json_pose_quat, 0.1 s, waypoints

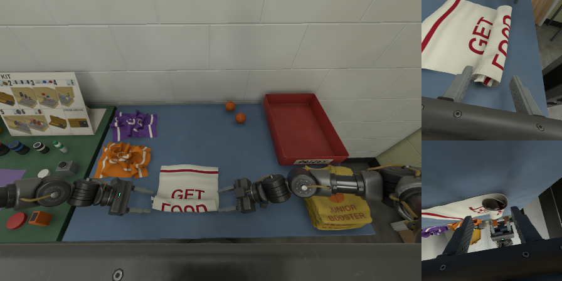R 319 -42 845, -2 83 -56, -100 -3 0, 60. L 315 236 845, 2 -83 -56, -100 -3 0, 60. Base. Head 0 54. Camera 123 0 1509, 58 0 -81, 0 -100 0
{"right": {"position": [0.319, -0.042, 0.845], "rotation": [0.330, -0.632, 0.615, 0.337], "gripper": 0.060}, "left": {"position": [0.315, 0.236, 0.845], "rotation": [0.327, 0.633, -0.615, 0.337], "gripper": 0.060}, "base": [0.000, 0.000, 0.000], "head": [-0.001, 0.949]}

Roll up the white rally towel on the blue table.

{"right": {"rotation": [0.328, -0.631, 0.617, 0.337]}, "left": {"position": [0.315, 0.235, 0.844], "rotation": [0.328, 0.634, -0.615, 0.336]}, "head": [-0.002, 0.949]}
